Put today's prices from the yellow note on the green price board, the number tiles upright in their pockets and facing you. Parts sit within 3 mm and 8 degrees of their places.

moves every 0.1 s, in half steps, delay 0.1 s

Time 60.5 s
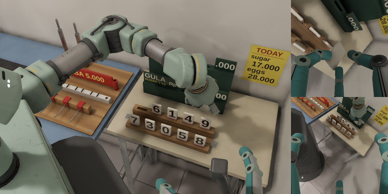C547 R523605291491566574598521493142t500418647i571541647m429541647e492558187 L540659388533589531548456576036t500527647i522487646m478486647e469612417

L415484569463492524500i488501496
L414490566463492526500i488502496
L414494564463492526500m512503495
L412500562465494525500
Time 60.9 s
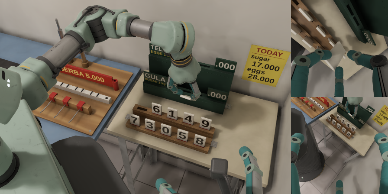C547 R523605291491566574598521493142t500418647i571541647m429541647e492558187 L526657399518598511549481585036t500527647i522486647m478486647e454610427

L412504562467494525500
L411512560470494523500
L411518558470494523500
L412526554472494522500
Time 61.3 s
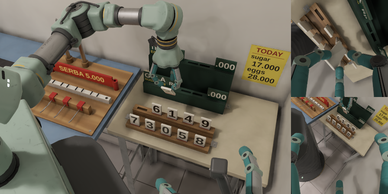C547 R523605291491566574598521493142t500418647i571541647m429541647e492558187 L511658410504600492547505588036t500527647i522486647m478488646e441610432

L414536550474494522500
L420546541478494521500m511501496
L432556531483496517500i488502496
L450560518488498512500
